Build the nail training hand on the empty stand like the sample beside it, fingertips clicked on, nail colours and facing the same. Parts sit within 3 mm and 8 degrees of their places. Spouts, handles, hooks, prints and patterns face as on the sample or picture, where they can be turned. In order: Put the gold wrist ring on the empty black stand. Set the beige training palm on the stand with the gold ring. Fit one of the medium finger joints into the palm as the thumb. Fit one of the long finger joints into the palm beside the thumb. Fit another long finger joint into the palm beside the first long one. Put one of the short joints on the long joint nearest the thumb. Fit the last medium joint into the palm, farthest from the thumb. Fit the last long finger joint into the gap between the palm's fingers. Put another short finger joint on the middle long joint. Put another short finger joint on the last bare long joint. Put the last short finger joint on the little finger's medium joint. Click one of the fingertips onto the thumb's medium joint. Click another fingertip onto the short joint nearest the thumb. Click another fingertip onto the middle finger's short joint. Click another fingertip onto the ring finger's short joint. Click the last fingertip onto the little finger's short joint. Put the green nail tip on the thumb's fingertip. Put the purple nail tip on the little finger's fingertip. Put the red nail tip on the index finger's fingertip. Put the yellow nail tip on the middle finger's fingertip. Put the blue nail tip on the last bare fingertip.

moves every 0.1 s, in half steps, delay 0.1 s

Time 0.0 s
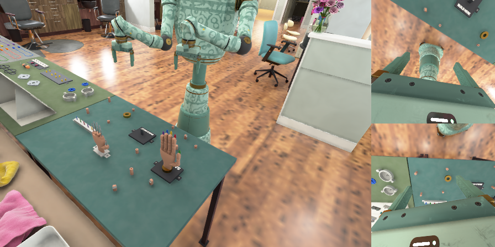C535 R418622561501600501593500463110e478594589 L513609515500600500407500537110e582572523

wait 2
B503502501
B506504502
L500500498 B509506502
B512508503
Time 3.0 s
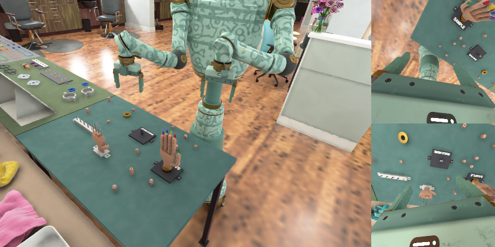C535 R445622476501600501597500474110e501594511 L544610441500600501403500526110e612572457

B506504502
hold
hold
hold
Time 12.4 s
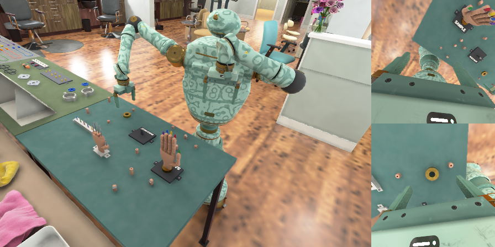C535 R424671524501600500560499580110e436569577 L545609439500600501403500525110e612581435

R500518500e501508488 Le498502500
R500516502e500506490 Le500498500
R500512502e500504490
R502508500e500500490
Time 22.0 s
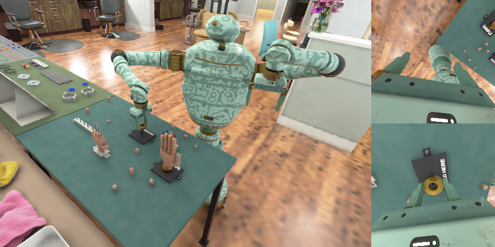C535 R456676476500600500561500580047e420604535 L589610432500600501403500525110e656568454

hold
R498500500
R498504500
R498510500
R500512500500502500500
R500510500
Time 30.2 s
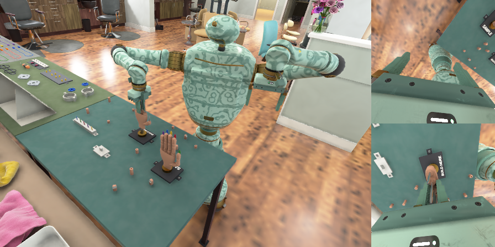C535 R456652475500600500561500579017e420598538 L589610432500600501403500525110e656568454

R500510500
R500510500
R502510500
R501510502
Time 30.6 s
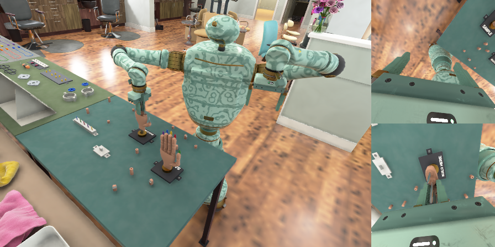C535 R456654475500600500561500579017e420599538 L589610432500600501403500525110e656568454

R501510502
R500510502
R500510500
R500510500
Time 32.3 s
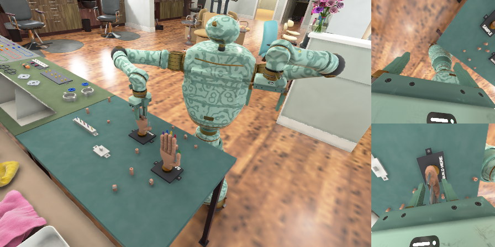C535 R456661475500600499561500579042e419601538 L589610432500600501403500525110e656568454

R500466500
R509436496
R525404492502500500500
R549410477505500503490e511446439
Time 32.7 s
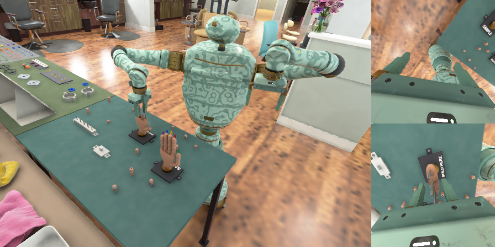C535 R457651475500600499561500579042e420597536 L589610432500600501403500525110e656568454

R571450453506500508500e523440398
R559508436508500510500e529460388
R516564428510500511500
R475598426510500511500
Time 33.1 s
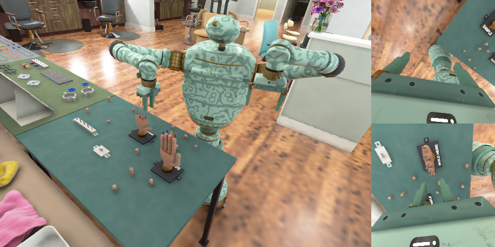C535 R469645464495600504561500579032e425590515 L589610432500600501403500525110e656568453

R457610430506500510500
R453610433504500509500
R452608435504500509500
R458592443504498507500
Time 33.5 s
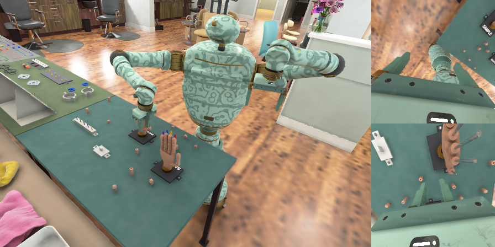C535 R460667450488599511561499579032e429600502 L589610432500600500403500525110e656568454

R469568459502498507500
R481542477
R490518491
hold
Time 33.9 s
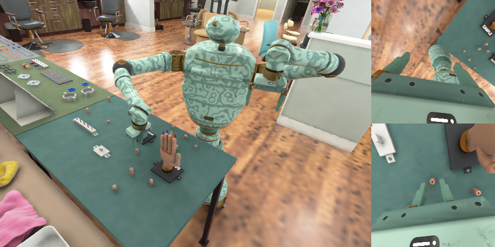C535 R455680442484598513561499579032e432606497 L589610432500600501403500525110e656568454

hold
R500500502500500500500
R502510500
R502528500
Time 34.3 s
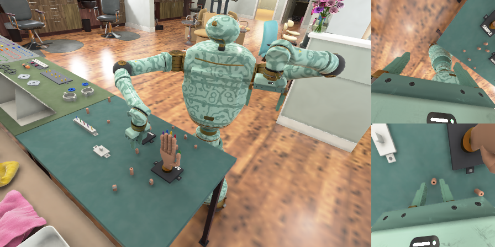C535 R454680442484598513561500579032e432606497 L589610432500600501403500525110e656568454

R502540500
R500542500
R500532502
R500516502
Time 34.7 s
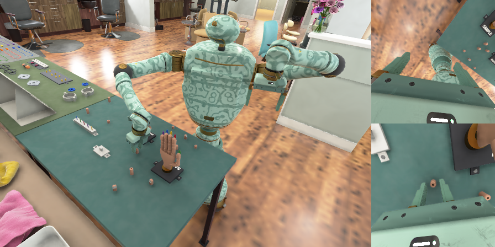C535 R455688442484598513561499579032e433611496 L589610432500600501403500525110e656568454

hold
hold
R502498500500500500480
hold
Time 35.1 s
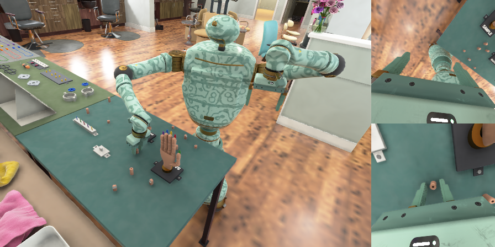C535 R455689442484598513561499579026e434611496 L589610432500600501403500525110e656568454

hold
R500500502
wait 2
R501482504
R504460509
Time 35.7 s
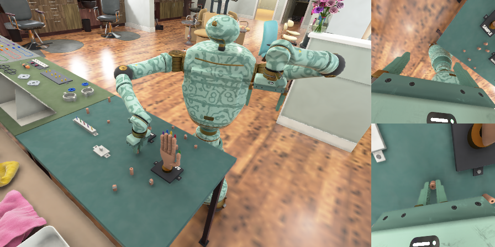C535 R455688442484598513561499579015e433611496 L589610432500600501403500525110e656568454

R514432526
R525410543
R528398554
R530398561
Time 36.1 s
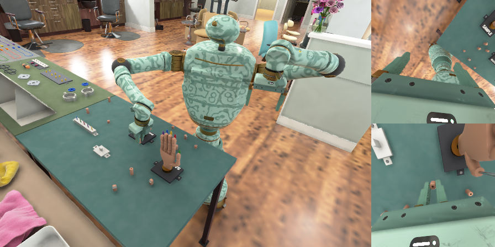C535 R459671450484598512561500579015e429601502 L589610432500600501403500525110e656568454

R537408569
R540424573
R534454564
R524480547
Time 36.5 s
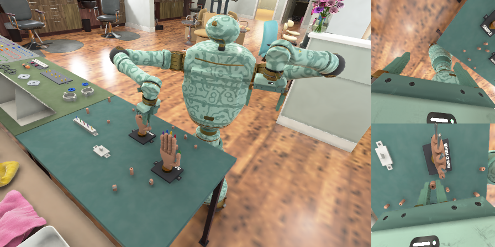C535 R466655463484598511561501580015e427592510 L589610432500600501403500525110e656568453

R512496526
hold
hold
hold
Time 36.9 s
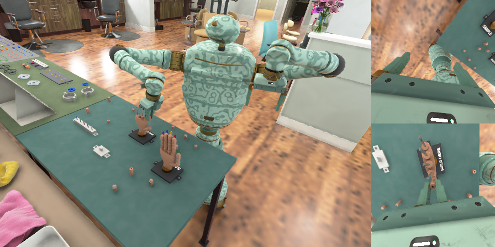C535 R468655466484598512561500579015e426591511 L589610432500600501403500525110e656568454

hold
R502506500
R502510500
R500512502
R500510502
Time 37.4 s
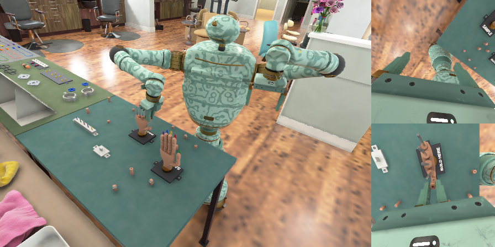C535 R468657466484598513561499579015e426592510 L589610432500600501403500525110e656568454

R500510500
R500510500
R500510500
R500510502
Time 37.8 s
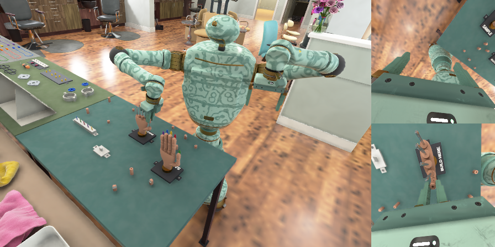C535 R468659466484598513561500579015e426593510 L589610432500600501403500525110e656568454

R500510502
R502512500
R502512500
R500510500
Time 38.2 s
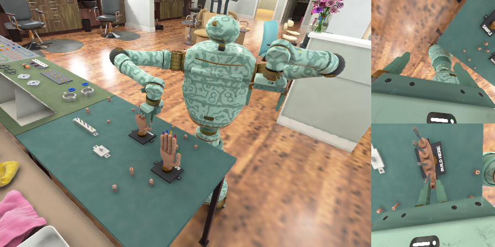C535 R468662466484598513561500579015e426595510 L589610432500600501403500525110e656568454

R500510502
R500510502
R500510500
R500510500
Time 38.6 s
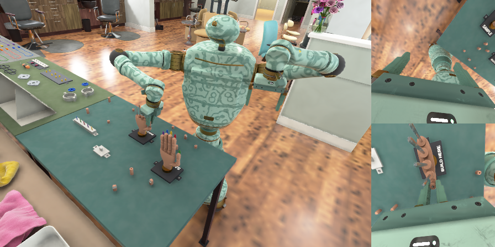C535 R468664466484598513561500579015e426596509 L589610432500600501403500525110e656568454

R502510500
R501508502
hold
hold
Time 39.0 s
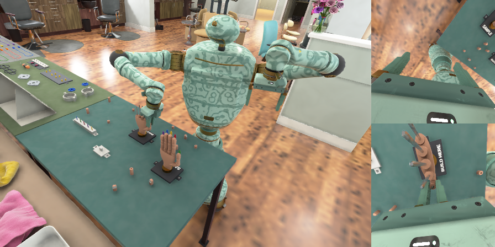C535 R468666467484598513561500579015e426597509 L589610432500600501403500525110e656568454

R500498500
hold
R500500500500500500514
hold
hold
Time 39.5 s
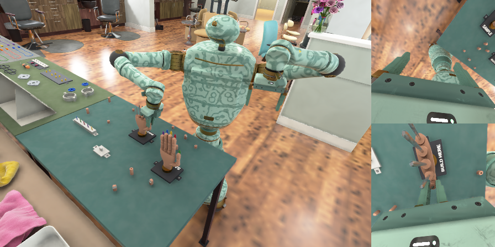C535 R468666466484598513561500579029e426597509 L589610432500600501403500525110e656568454

hold
R500488500
R501472496
R511460472499500498500
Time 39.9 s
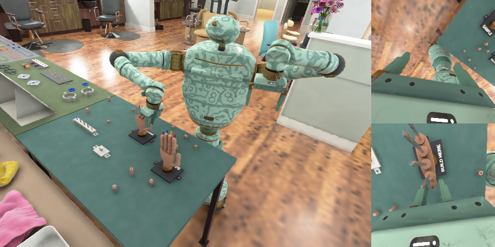C535 R468664466484598513561500579029e426596509 L589610432500600501403500525110e656568454

R526456436497500495500
R525470405496500493503
R511496387494500492500
R489524386492500492500
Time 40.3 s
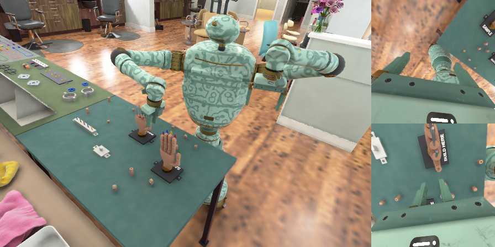C535 R472657451488599511561499579032e433593498 L589610432500600501403500525110e656568454

R469542392490500491500
R457554397490500491500
R453558398492500492500
R452558400492500492500
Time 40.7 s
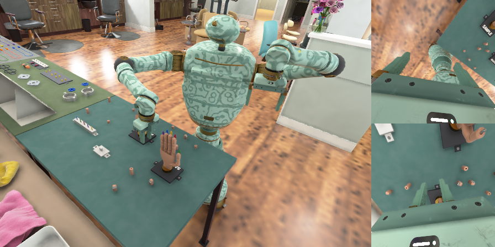C535 R466666429495600506561499579032e439603489 L589610432500600500403500525110e656568454

R451556404492500492500
R458550420491500494500
R469536443
R481520469494500501500
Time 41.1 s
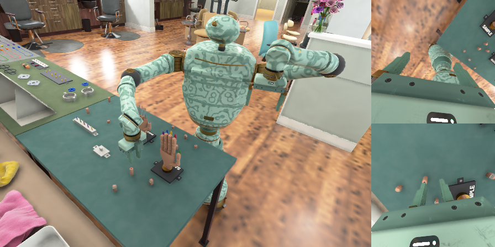C535 R457677410501600502561498579032e449612480 L589610432500600501403500525110e656568454

R491508487496500501500
hold
hold
hold
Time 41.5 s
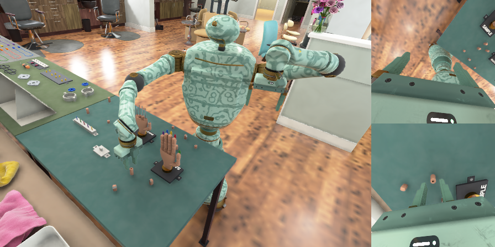C535 R455679408501600500561499579032e450613479 L589610432500600501403500525110e656568454

R500520500
R502538500e509514496
R502546500
R500542500
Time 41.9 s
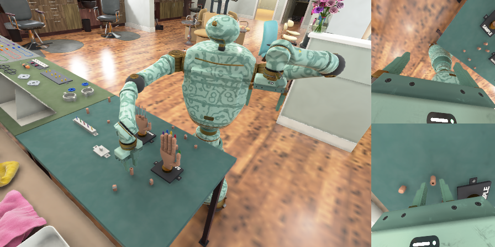C535 R455684407501600500561499579032e452616478 L589610432500600501403500525110e656568454

R500528502
hold
hold
hold
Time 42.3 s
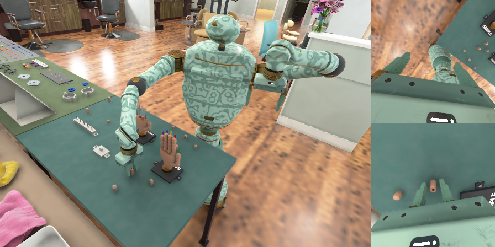C535 R455689408501600500561499579032e453618478 L589610432500600501403500525110e656568454

R500498500500500500480
hold
hold
hold
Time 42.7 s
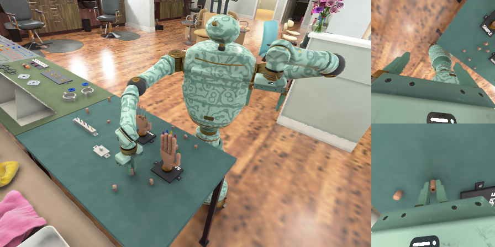C535 R455689407501600500561499579015e453618478 L589610432500600501403500525110e656568454

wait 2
R502480511
R505456524
R505432555
R510418585
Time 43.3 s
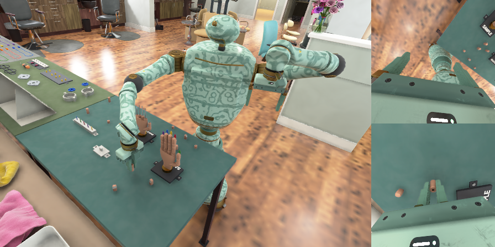C535 R456681413500600500561500579015e445613483 L589610432500600501403500525110e656568454

R512408602e423438578
R511406606
R513406606
R513406608
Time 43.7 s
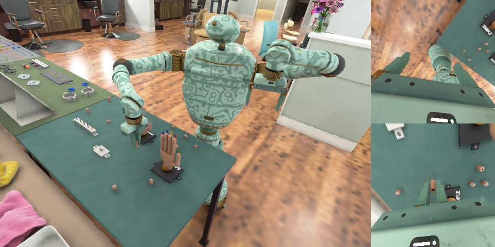C535 R458662434500600499561501579015e430601501 L589610432500600501403500525110e656568454

R511406606
R511408608
R514418612
R514432612
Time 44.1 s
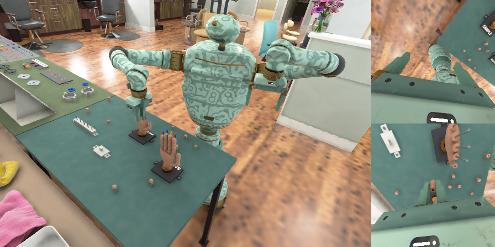C535 R461643456500600499561501579015e423592518 L589610432500600501403500525110e656568453

R512458594
R508480568
R504494534
R502498511
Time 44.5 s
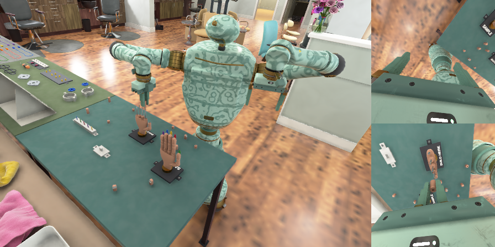C535 R463637470500600499561500579015e421592529 L589610432500600501403500525110e656568454

hold
hold
R500500502
hold
R500502502
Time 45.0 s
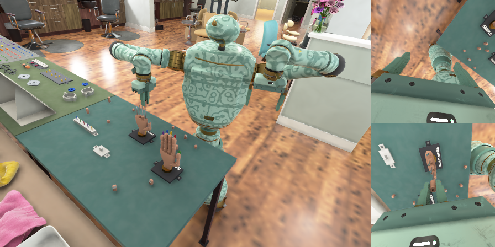C535 R463637471500600500561500579015e421592529 L589610432500600501403500525110e656568454

R500504502
R500508502
R500510502499500498500
R500510500
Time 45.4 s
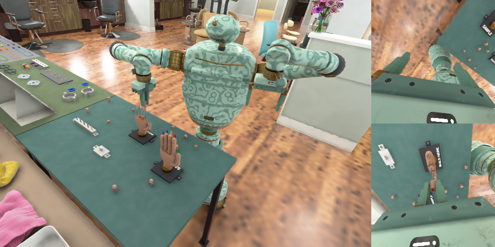C535 R463639471500600500561500580015e421593530 L589610432500600501403500525110e656568454

R500510500
R500508500
hold
hold
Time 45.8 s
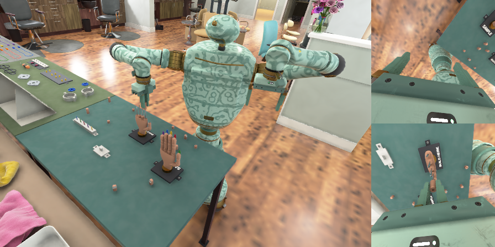C535 R462641471501600499561500580015e421593530 L589610432500600501403500525110e656568454

hold
R500516502
R500536502
R500554500
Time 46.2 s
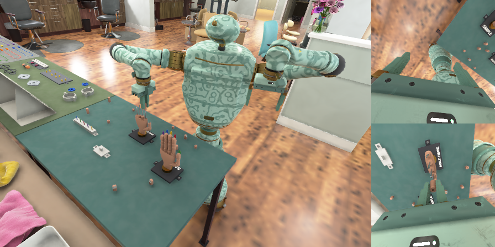C535 R462644471501600500561500579015e421595530 L589610432500600501403500525110e656568454

R502560500
R502550500
R501532502
R500514502
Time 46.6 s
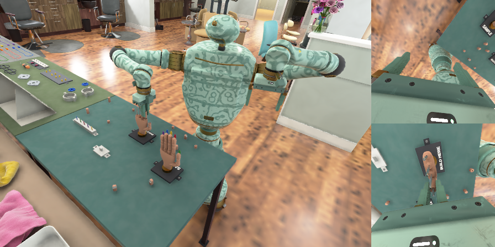C535 R462655471501600500561500579015e420599530 L589610432500600501403500525110e656568454

hold
R500500500
hold
R500500500500500500514
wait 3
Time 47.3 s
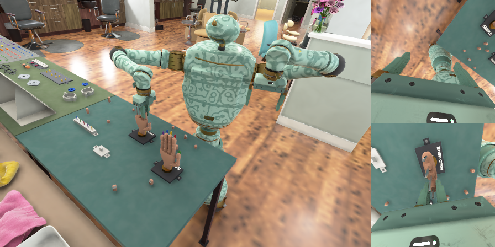C535 R462655471501600500561500579015e420599530 L589610432500600501403500525110e656568454

hold
hold
R502496500
R500478502
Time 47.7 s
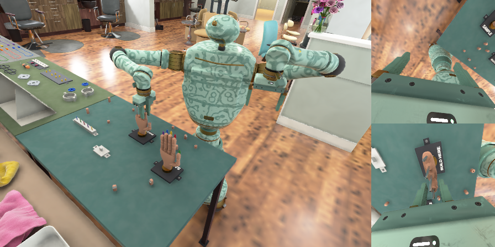C535 R462655471501600499561500579029e420599530 L589610432500600501403500525110e656568454

R497454503
R483424510
R464408520500500500503
R431434539
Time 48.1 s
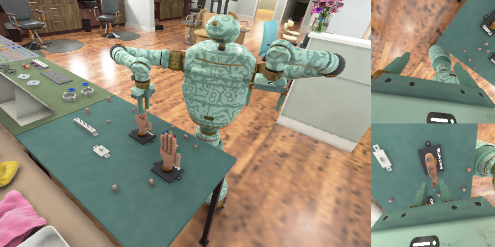C535 R459641473501600499561500579032e420595534 L589610432500600501403500525110e656568453

R402476554
R388514561
R388536561501500502500
R390548562
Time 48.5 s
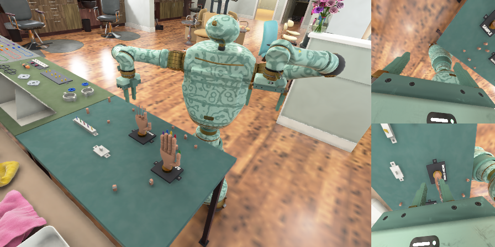C535 R437641484502600499561500580032e420602554 L589610432500600501403500525110e656568454

R391552560e518540577 Le498500500
R390556562e520536562
R393558560e520534552
R392558562e519530542
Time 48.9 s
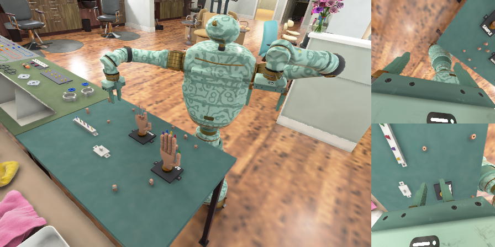C535 R415652497501600499561500579032e424609568 L589610432500600501403500525110e656568454

R393556560501500502500e515528530
R393556560
R391556560
R390556562e503512503
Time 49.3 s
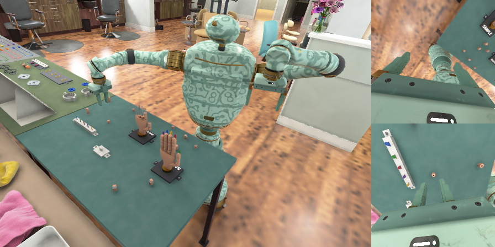C535 R393664509502600500561499579032e427614572 L589610432500600501403500525110e656568454

R392556562e498512491
R395554561e491502479
R400552556e485492468
R421540545e485486468
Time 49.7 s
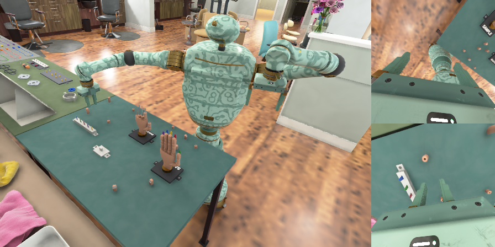C535 R371676521502600499561499579032e425614568 L589610432500600501403500525110e656568454

R445526532e488482472
R471512518
hold
hold
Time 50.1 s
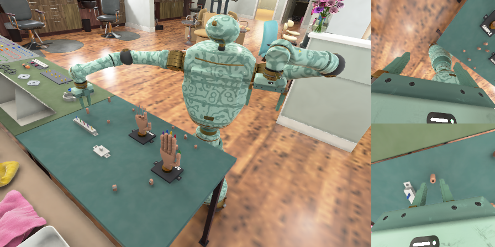C535 R364679525501600500561500579032e423611564 L589610432500600501403500525110e656568454

R500500502
R500504502
R500518502
R500534500
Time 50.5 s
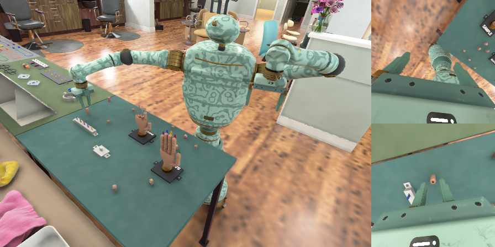C535 R364681525501600500561500579032e423611564 L589610432500600501403500525110e656568453

R502544500e493486486
R502542500
R500526500
R500508500
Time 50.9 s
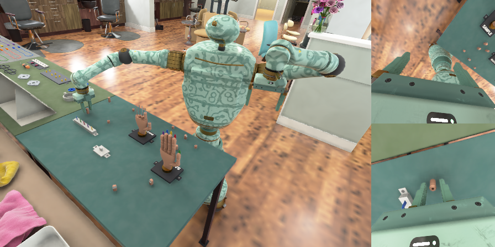C535 R364689525501600500561500579032e422609560 L589610432500600501403500525110e656568453

hold
R501498502500500500480
hold
hold
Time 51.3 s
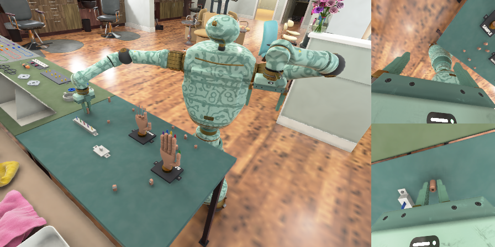C535 R364689525501600500561500579015e422609560 L589610432500600501403500525110e656568453

hold
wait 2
R509484496
R523466489
R554448472e513504546
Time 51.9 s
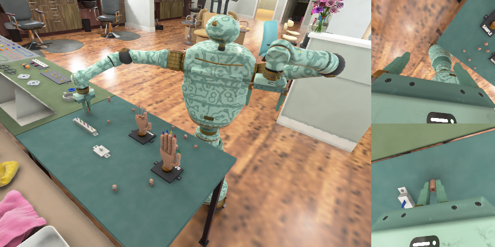C535 R366685524501600500561500579015e423610564 L589610432500600501403500525110e656568453

R583440456
R597434447
R602434445
R604434445
